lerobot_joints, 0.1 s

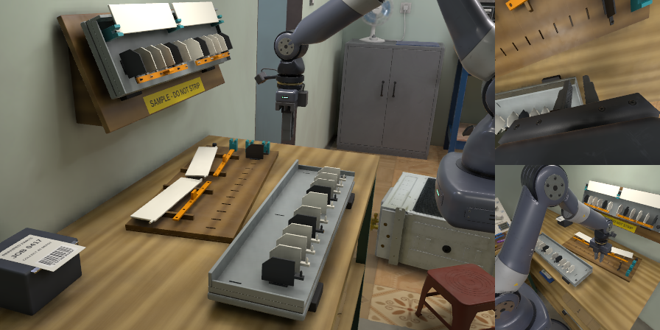R joints 5 44 82 0 55 -9, 543 -44 127, -1 0 -100, 6 -100 0, 23. Torso joints 530. Base. Camera 265 1096 467, 30 -89 -34, -94 -33 2
{"j1.pos": 5.3, "j2.pos": 43.7, "j3.pos": 81.6, "j4.pos": 0.2, "j5.pos": 55.2, "j6.pos": -8.7, "grip.pos": 21, "t1.pos": 530.3, "forward.pos": 0.0, "left.pos": 0.0, "turn_left.pos": 0.0}

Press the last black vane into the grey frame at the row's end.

{"j1.pos": 8.9, "j2.pos": 51.0, "j3.pos": 68.0, "j4.pos": 0.1, "j5.pos": 61.5, "j6.pos": -14.2, "grip.pos": 21, "t1.pos": 530.3, "forward.pos": -0.1, "left.pos": 0.0, "turn_left.pos": 0.0}
